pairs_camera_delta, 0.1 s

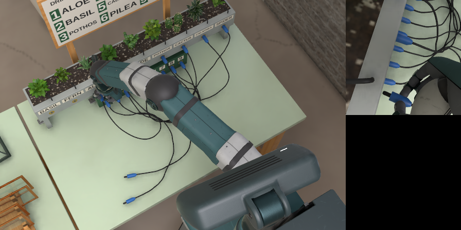R -263 -55 1754, -60 36 71, 80 21 56, 2, tips 18 33 107, 19 55 109, 6 46 62. Base. Camera 1684, -1 -42 -91

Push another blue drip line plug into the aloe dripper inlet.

position x=+0 y=-2 z=-1 rotation rx=+3.7 ry=-5.6 rz=-3.0 grip=-2 thumb thumb_x=+0 thumb_y=+8 thumb_z=-5 index index_x=+2 index_y=-11 index_z=-7 middle middle_x=+0 middle_y=+0 middle_z=+0 | base forward=+0 left=+0 turn_left=+0.0
